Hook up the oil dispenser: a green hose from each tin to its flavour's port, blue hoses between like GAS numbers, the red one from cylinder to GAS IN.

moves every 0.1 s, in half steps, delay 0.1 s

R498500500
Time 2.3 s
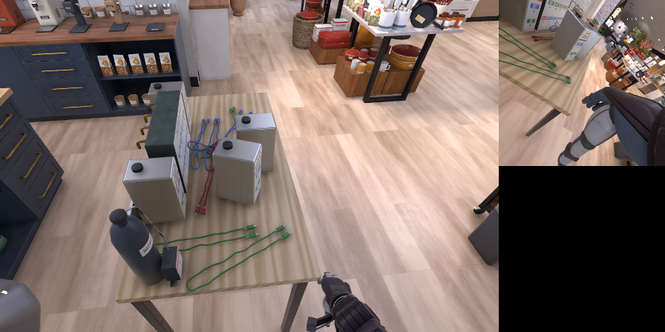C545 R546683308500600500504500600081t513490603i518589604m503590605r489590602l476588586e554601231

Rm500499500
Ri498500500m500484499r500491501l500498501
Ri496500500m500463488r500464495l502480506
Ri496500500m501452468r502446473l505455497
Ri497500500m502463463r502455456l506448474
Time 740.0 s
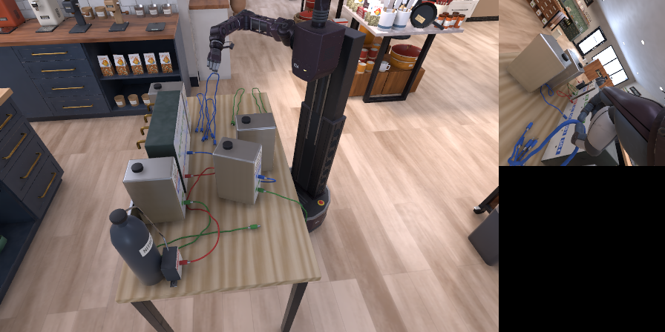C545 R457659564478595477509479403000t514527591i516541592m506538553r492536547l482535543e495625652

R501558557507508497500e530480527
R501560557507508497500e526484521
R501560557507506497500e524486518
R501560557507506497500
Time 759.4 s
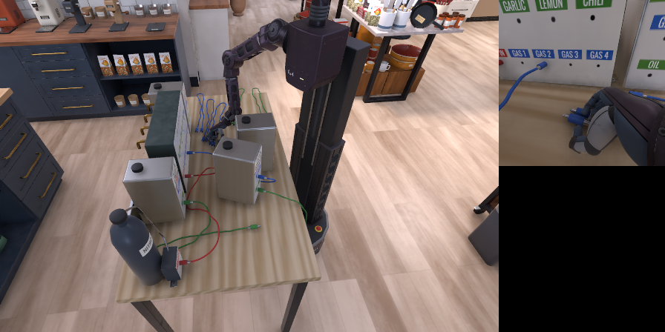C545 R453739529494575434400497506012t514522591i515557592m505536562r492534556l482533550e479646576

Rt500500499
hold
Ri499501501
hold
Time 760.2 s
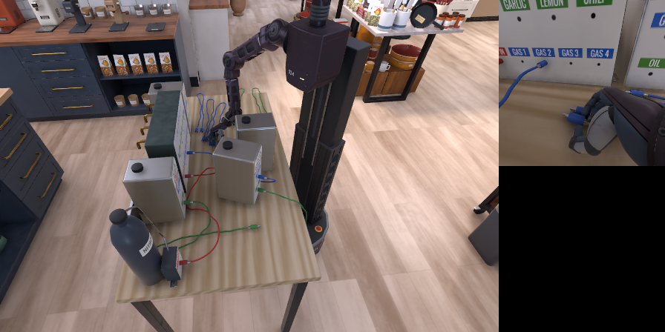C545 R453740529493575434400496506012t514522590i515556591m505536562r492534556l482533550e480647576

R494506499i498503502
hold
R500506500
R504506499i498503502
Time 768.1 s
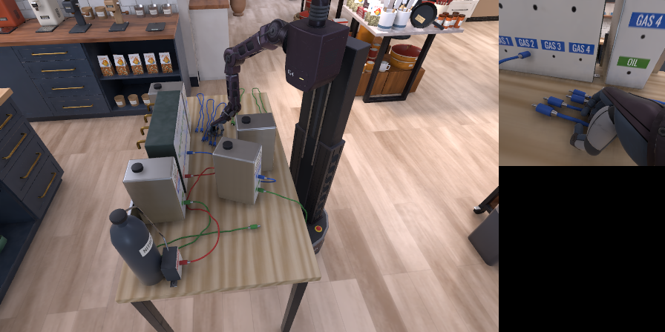C545 R452742543495580441400497504007t514525591i515554592m505536562r491533555l482533550e481644580

hold
R502508498t500505500i500495500
hold
Ri501495500
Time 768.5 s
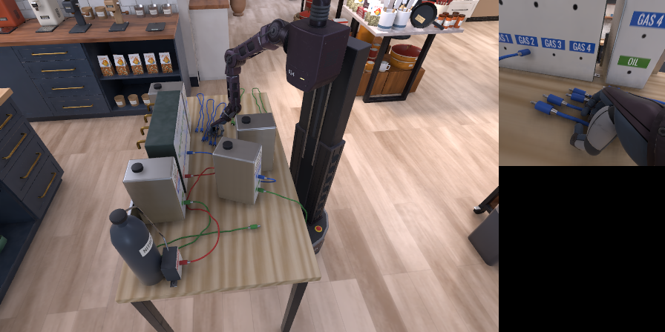C545 R452743543494581442400496504007t514526591i515554592m505536562r491533555l482533550e482645580

Ri500499499
Rt500502500r501501501
hold
Rt500499499i500496499r501501500
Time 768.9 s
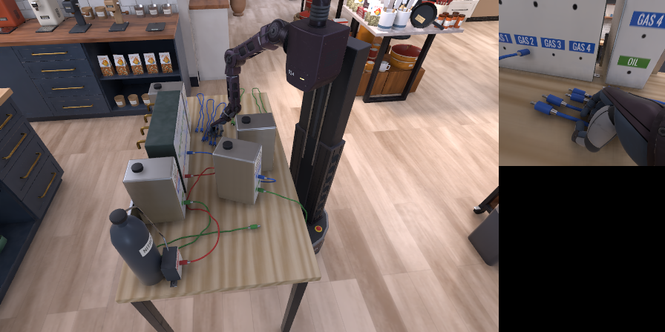C545 R451743543494581442400496505001t514530591i515552592m505536562r491533555l482533549e482645580

Rt501501498i501493498m500500498r500501498l500500498
Rt501502498m500500497l501500498
Rr501500497
Rt500503499i501495498m500500497l501501498
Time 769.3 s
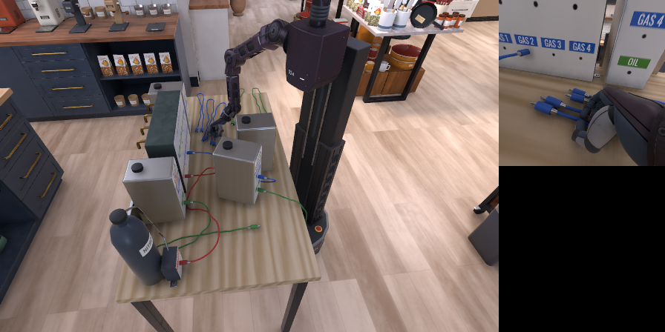C545 R451743543494581442400495504000t515531589i515549591m505536560r491534553l482533548e481645580

Rm500500497r501500498
Rr500500498l500500498
Rt500502499m500500497r500500498l500500498
R507504497r500500498
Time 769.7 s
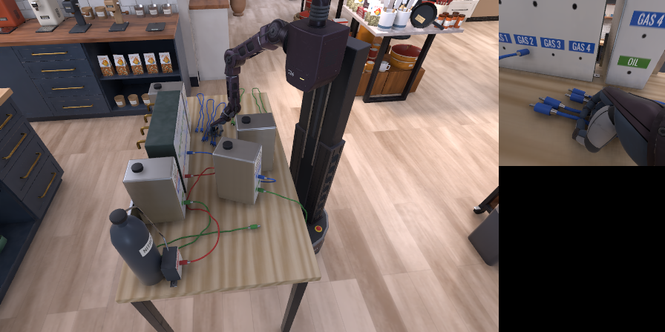C545 R451743544494581442400496504000t515532589i516548591m505536557r491533551l482534546e481645580

R507500497497500496500m500500497r500501498l500501498
R509492496t500502499m500501498r500501498
R513482495497500496500l500501498
R518474497497500496500m500501499r500501499
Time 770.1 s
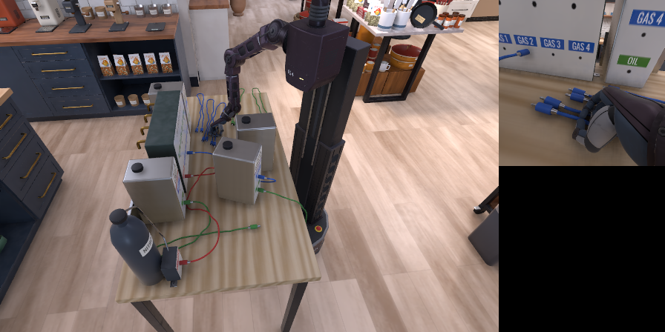C545 R452743544495581441400497504000t515532589i516547591m505536554r491534549l482534544e481644580

R524472499t500503499i501496498m500501499r500501499
R533478502500500498500
R542486504r500501499
R544496504r500501499
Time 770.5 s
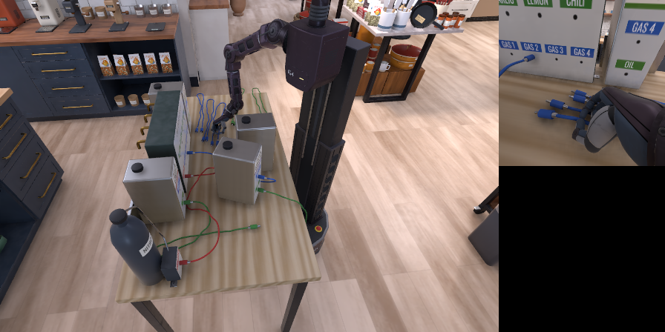C545 R457738544496580441400499505000t515532589i516547591m505538553r492535548l482535543e481640584

R543506502
R535514499
R524520499
R514522499
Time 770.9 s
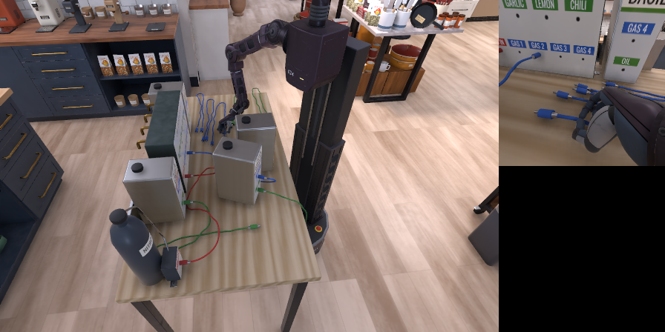C545 R465738544497580441400499505000t515532589i516547591m505538553r492536547l482535543e483641585

R506522499
R502518500
R502512498
R500506498
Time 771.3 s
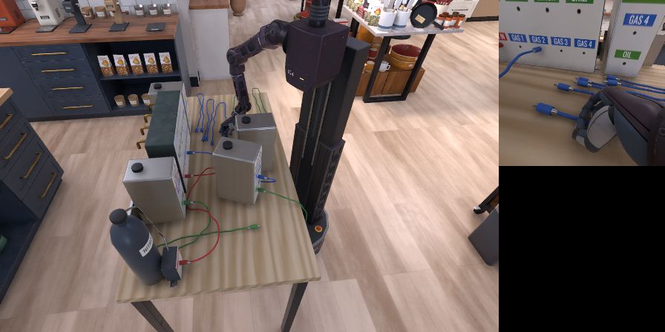C545 R466743545497580440400499504000t515532589i516547591m505538553r492536547l482535543e485645583

Ri500496498
hold
hold
hold
